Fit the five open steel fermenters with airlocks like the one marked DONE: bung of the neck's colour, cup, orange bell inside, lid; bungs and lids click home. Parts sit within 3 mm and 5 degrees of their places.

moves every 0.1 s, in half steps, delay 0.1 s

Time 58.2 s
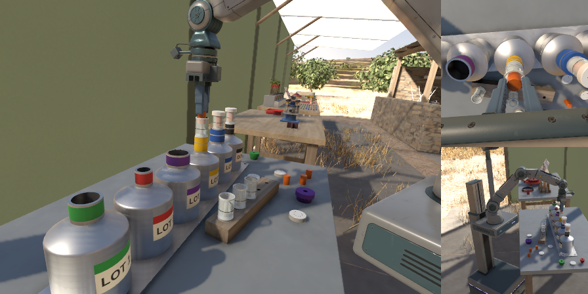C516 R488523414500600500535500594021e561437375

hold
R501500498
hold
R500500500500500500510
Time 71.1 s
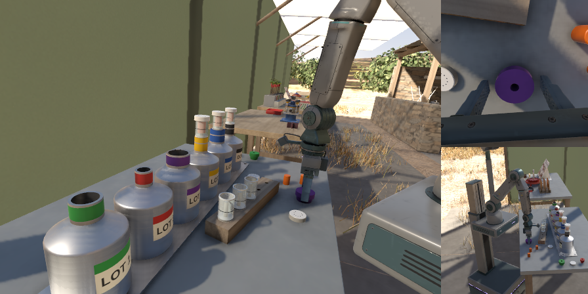C516 R569579414500600500535500594076e581435396

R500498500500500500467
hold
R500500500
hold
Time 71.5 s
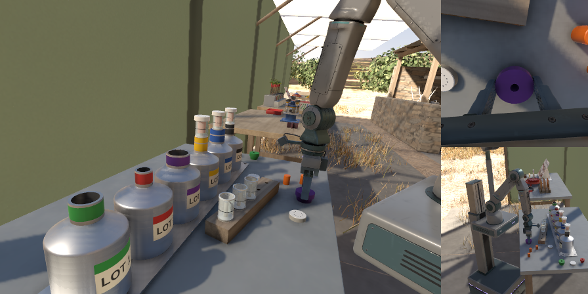C516 R569579414500600500535500594054e581435396

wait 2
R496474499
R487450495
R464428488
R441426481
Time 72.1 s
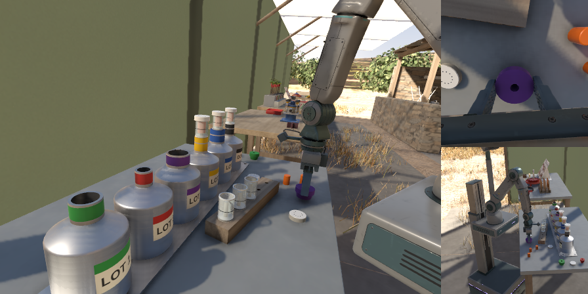C516 R568574414500600500535500594054e582431392

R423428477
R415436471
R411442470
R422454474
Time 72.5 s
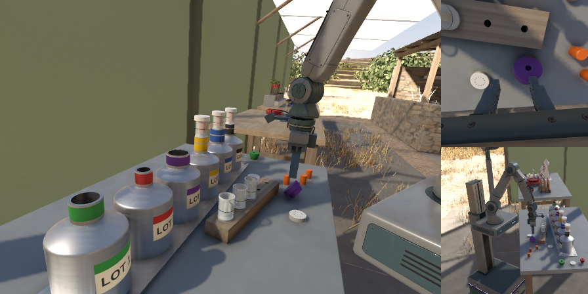C516 R554560409500600500535500594043e582424377

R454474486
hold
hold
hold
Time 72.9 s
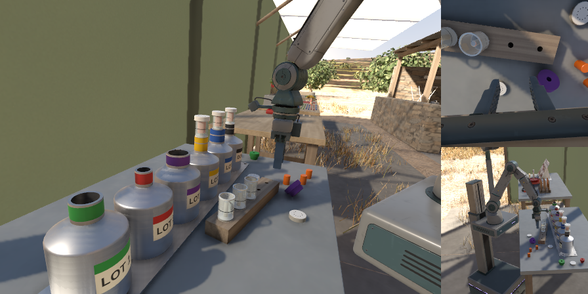C516 R543554406501600500535500594043e581423372

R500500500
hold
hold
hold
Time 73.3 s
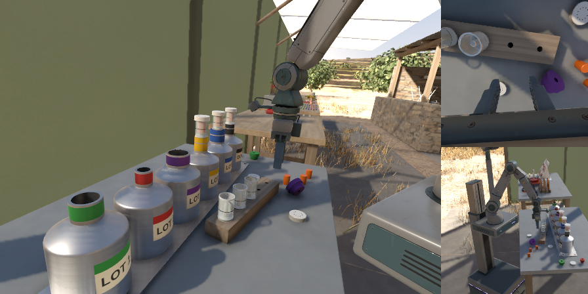C516 R543554406500600500535500594043e581423372

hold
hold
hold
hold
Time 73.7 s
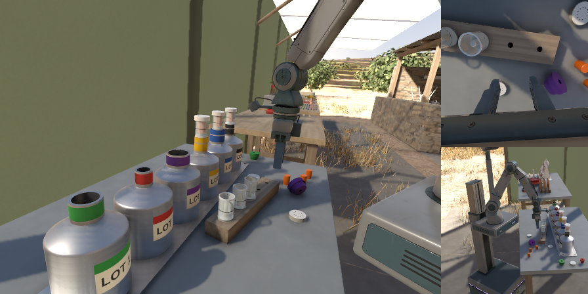C516 R543554406500600500535500594043e581423372

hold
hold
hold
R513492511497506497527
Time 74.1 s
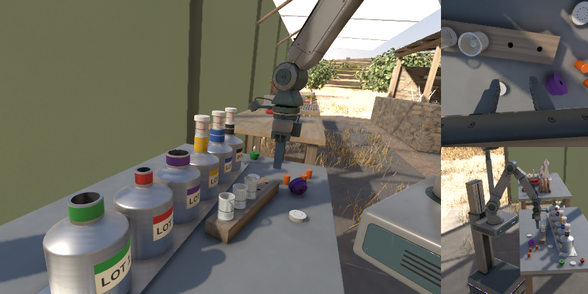C516 R543554406500600500535500594043e581423372

R526484523496514494500
R536484533492524493500
R540492535489532489500
R542496536486534486500
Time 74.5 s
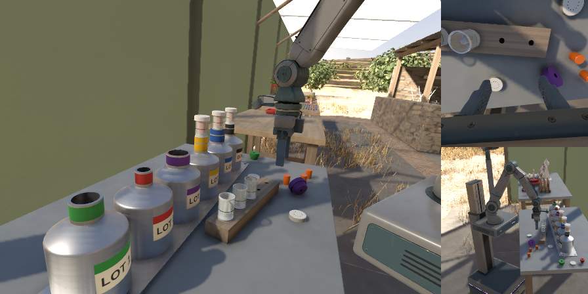C516 R547552410503600497543501590070e583423373

R542498536486536486500
R542500536486536486500
R540502535488536487500
R540504535488534487500
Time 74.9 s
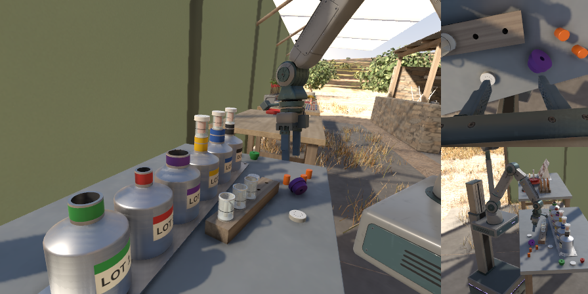C516 R556551417510598486564504577070e582426379

R539506532488534487500
R537514532485536488500
R531526525485536488500
R521538517486534486500
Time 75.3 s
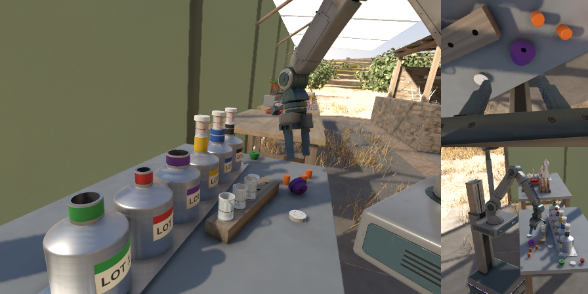C516 R563552423514595474581504558070e580430387

R510546506488532487500
R501548498491526490500
R501544498494518493500
R501528498
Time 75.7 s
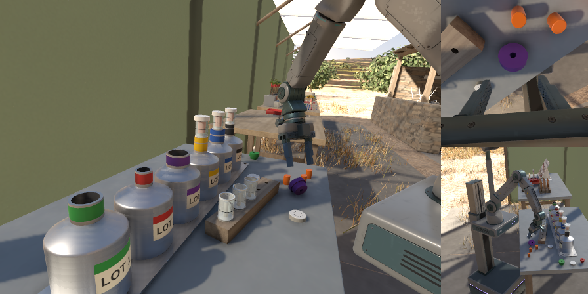C516 R566561425515591462592500538070e575438396

hold
hold
hold
hold
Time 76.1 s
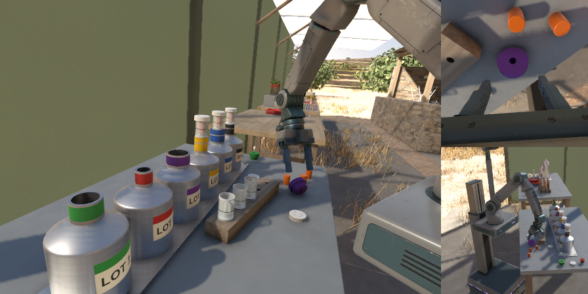C516 R566564425515591461594500535070e573441398

R500516500500502500500
R498534499
R499548502
R499550502
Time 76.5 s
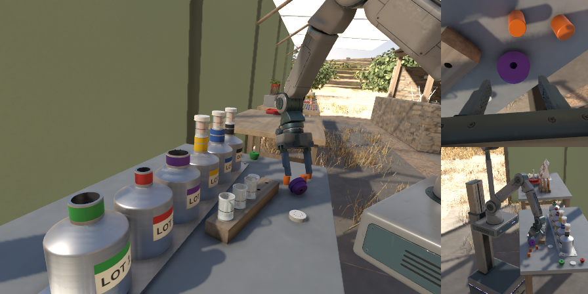C516 R566569425515591460594500534070e573443399

R502546501
R500540500
R500524500
hold
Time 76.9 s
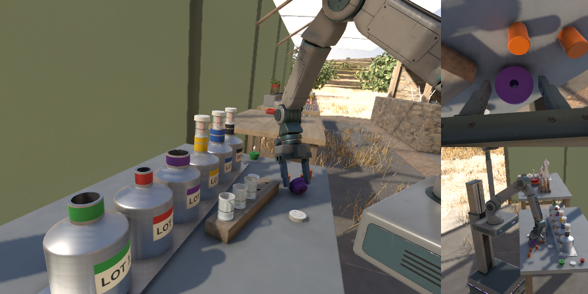C516 R566578425515591460594500534070e570449404

R500500500
R500500500500500500473
hold
hold
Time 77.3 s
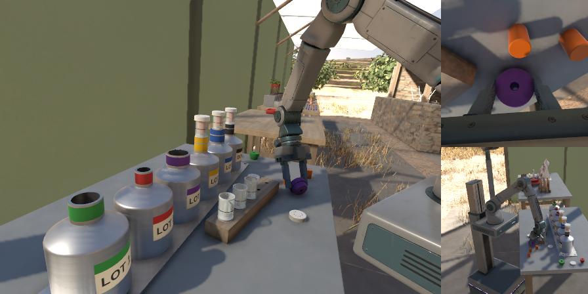C516 R566578425515591460594500534054e570450404

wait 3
R505486498506502502500e501484486
R511476498512504502500
R511478498523506502500
R509492504533510504500
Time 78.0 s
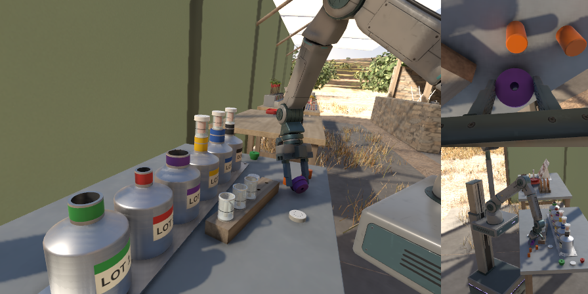C516 R567576425514592464594499533054e570447402

R504498506536512506500
R506498507538512506500
R506500507539512504500
R507500505539512504500
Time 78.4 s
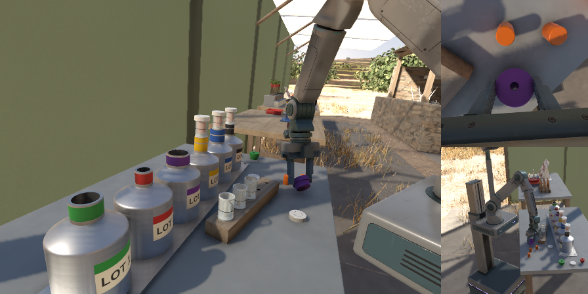C516 R568575426508599486597495525054e572439394

R507500505539512504500
R507498505538512506500
R506498507538512506500
R506498507539512504500
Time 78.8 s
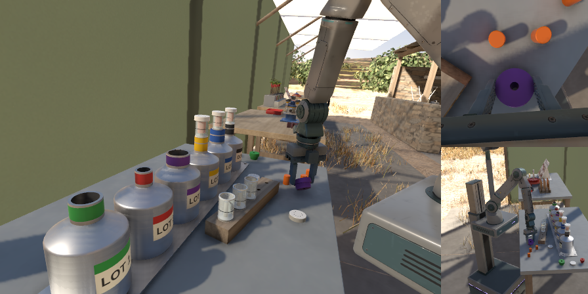C516 R570575427505599512599493515054e572435387

R507498505539514504500
R507498505539514504500
R509500505538512506500
R506500507538512506500
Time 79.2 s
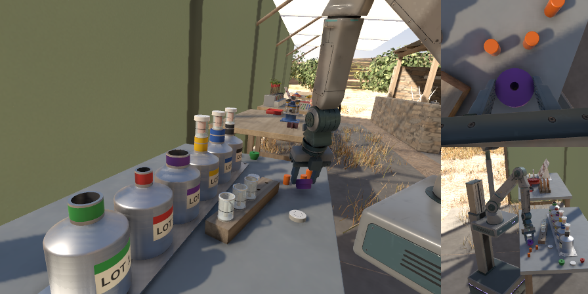C516 R572574428504592538600494504054e568435383

R506502507538512506500
R502502505537512504500
R500510504533510504500
R500516504525508503500
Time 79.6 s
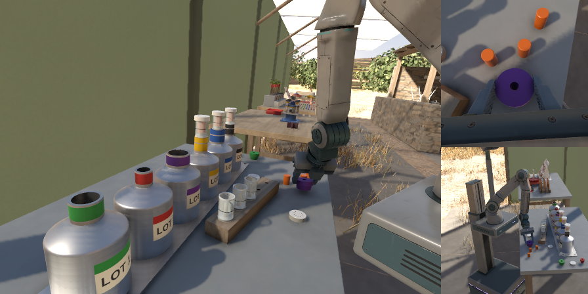C516 R573575430505579561600497495054e560442381

R501514503
R499504502504500500500
hold
R500500500500500500500
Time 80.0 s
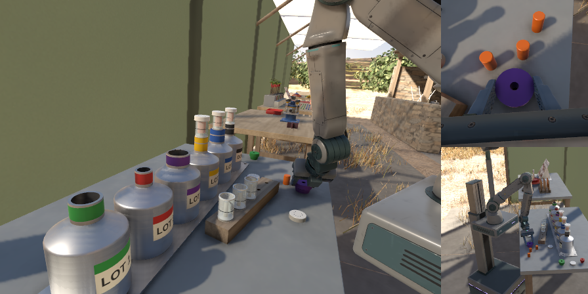C516 R573577430506572569600499491054e554448381

hold
hold
R501502498
R500506500
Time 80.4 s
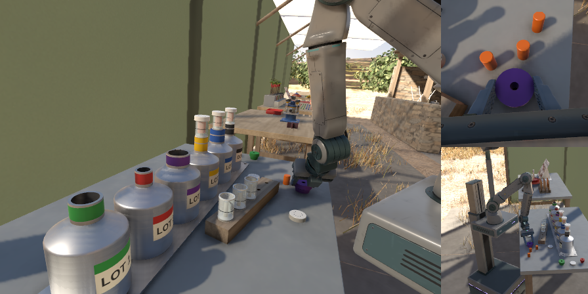C516 R573577430506572569600499491054e553448381

R502508501
R502506501
R500500500
hold
hold
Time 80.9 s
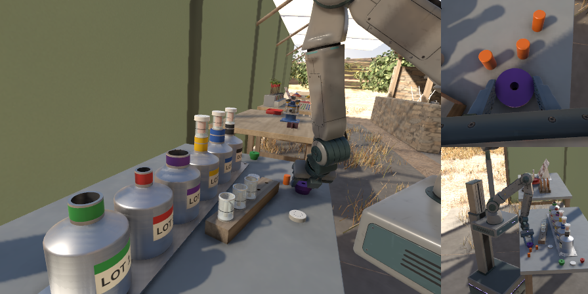C516 R573578430506572569600499491054e553449381

hold
hold
hold
R500500500500500500518
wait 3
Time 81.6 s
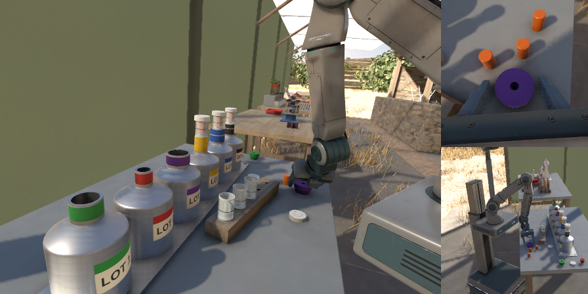C516 R573578430507572569600499491072e553449381

R501476498
R500456500500498500500
R498454499494492498500
R497476501495490496500
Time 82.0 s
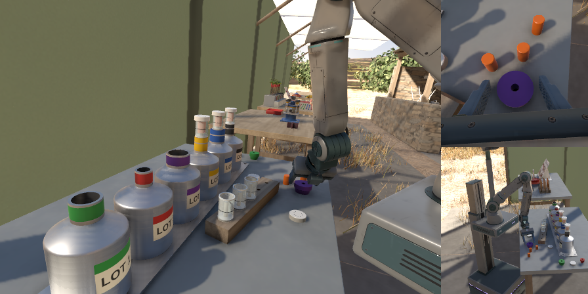C516 R573574430506572569600499492072e556445379

hold
hold
R510506508500500500504
R513506511
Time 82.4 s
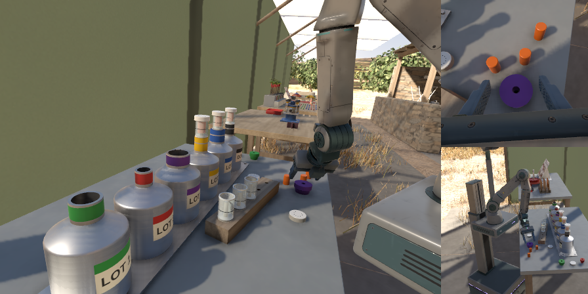C516 R572571430505574568600497496072e559441378

hold
R502500501
hold
hold
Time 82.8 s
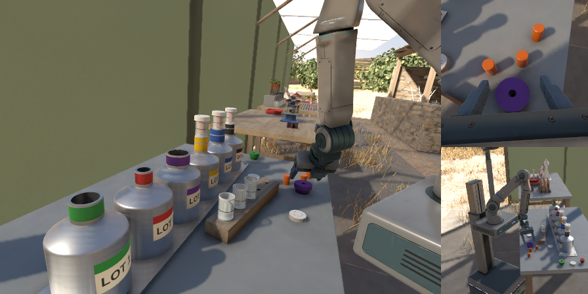C516 R574571432504574568600498496076e559442380

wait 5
R498498499
hold
hold
hold
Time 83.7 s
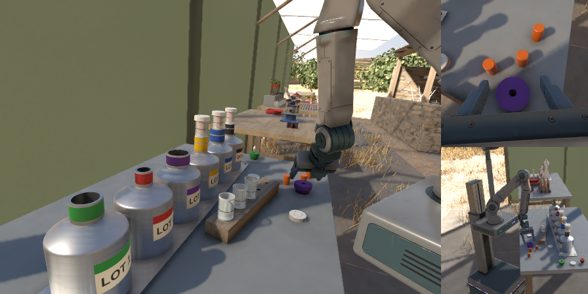C516 R574571431504574568600497496076e559442380

R509502510
R516506519
R515512523498502499500
R507516520
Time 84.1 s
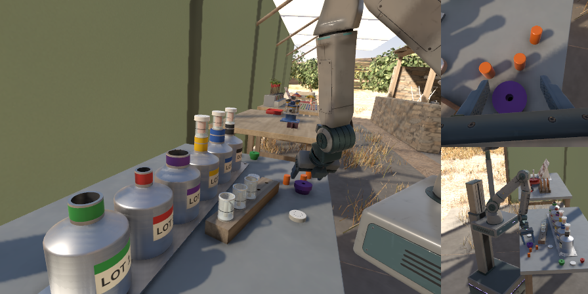C516 R576572434505574568600497496076e560442382

R500512511500500500500
hold
hold
R501500498500500500467
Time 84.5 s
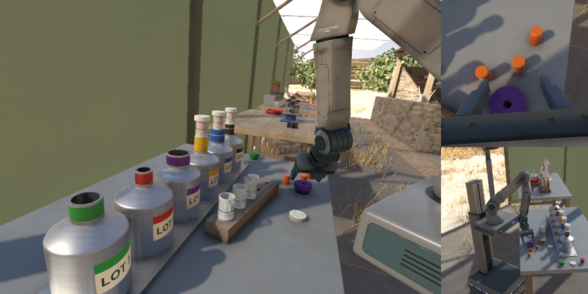C516 R576574436505574567600497496076e559445385

R500500500
hold
hold
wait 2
R502500501500500500533
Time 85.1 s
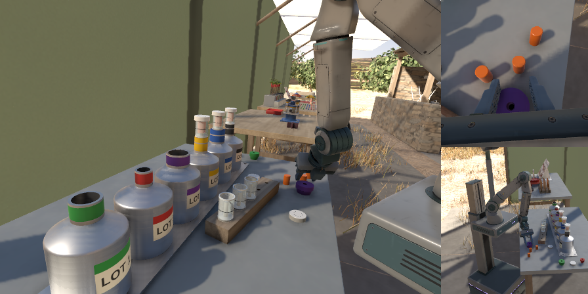C516 R576574436505574567600497496043e559445385

hold
hold
hold
R498492493
R498482484
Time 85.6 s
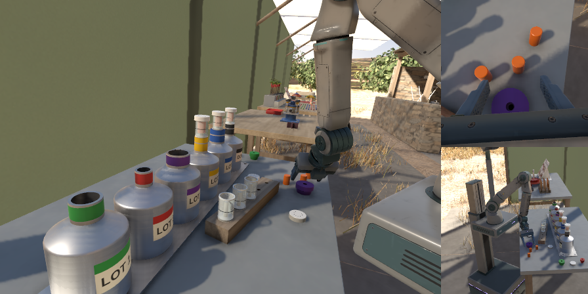C516 R576574436505574567600497496076e559445385

R492480477
R486488480
R486498486
hold
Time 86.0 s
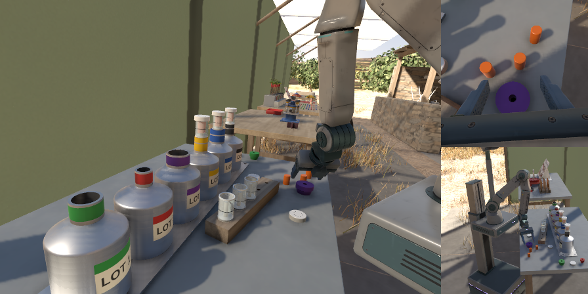C516 R575571432505574567600497496076e560441381

R499500497
hold
hold
R505508508
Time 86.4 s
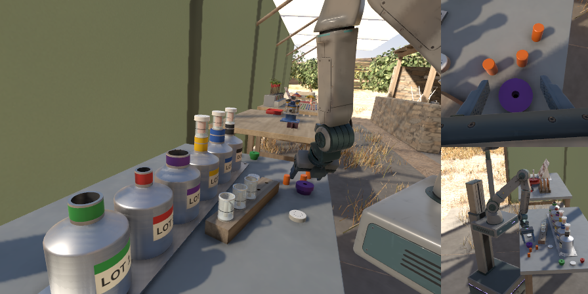C516 R574571431505574567600497496076e559441379

R513516516
R512520520
R506518517
hold
